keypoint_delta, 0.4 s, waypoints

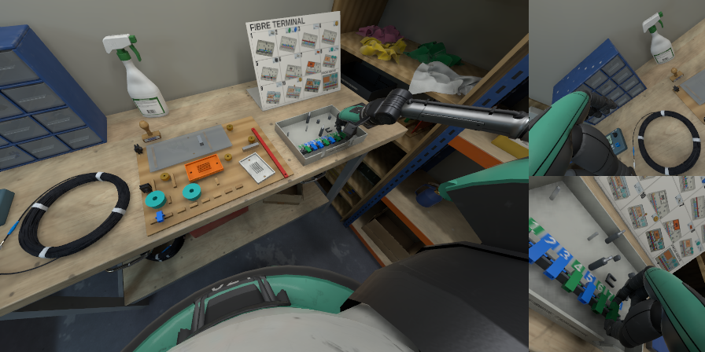R 296 432 492, 22 96 15, -43 -4 90, 10, tips 15 30 124, 16 66 126, 6 45 64, -10 43 56, -22 42 51. L -462 63 133, 1 100 0, 45 0 -89, 96, tips 15 12 123, 21 -106 124, 4 -106 125, -13 -107 122, -28 -104 102. Base. Head -18 52. Camera 1364, 1 82 57, 100 -2 0

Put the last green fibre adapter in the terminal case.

R491509495511494517520495498t501507498i501492498m500500500r500500499l500500500 B500500500
